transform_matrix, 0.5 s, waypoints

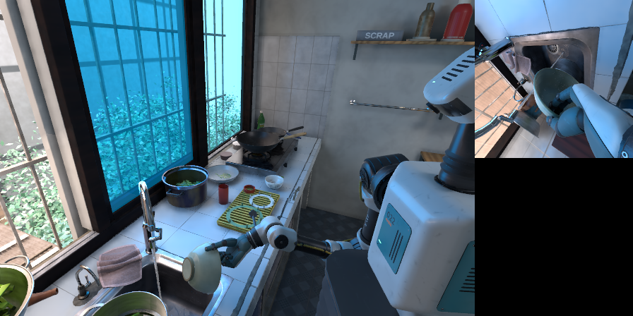R 479 -215 207, 90 37 24, 25 3 -97, 0, tips 17 41 123, 24 56 124, 6 56 124, -10 43 56, -22 42 51. Base. Camera 351 407 819, 6 -91 -41, -100 -7 2
matrix: 0.365 0.245 0.898 0.479 -0.929 0.033 0.369 -0.215 0.061 -0.969 0.240 0.207; gripper: 0.000; thumb: 0.017 0.041 0.123; index: 0.024 0.056 0.124; middle: 0.006 0.056 0.124; ring: -0.010 0.043 0.056; little: -0.022 0.042 0.051
base: 0.000 0.000 0.000

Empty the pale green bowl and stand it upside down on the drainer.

matrix: 0.428 0.412 0.804 0.494 -0.903 0.236 0.360 -0.241 -0.042 -0.880 0.473 0.218; thumb: 0.020 0.064 0.111; index: 0.022 0.047 0.121; middle: 0.006 0.048 0.121; ring: -0.011 0.043 0.056; little: -0.021 0.041 0.051
